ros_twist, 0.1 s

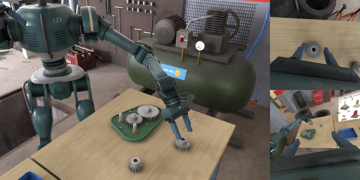R 357 -84 469, 47 72 -50, 79 -60 -11, 110. L 615 510 67, 49 23 -84, 45 -89 1, 62. Base. Camera 1238 142 671, -84 22 -50, 25 97 0

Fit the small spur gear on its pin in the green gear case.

right_twist: {linear: {x: 0.000, y: 0.000, z: 0.000}, angular: {x: 0.00, y: 0.00, z: 0.00}}
right_gripper: {position: 0.110}
left_twist: {linear: {x: 0.001, y: -0.001, z: -0.040}, angular: {x: 0.00, y: 0.00, z: 0.00}}
left_gripper: {position: 0.062}
cmd_vel: {linear: {x: 0.000, y: 0.000}, angular: {z: 0.00}}
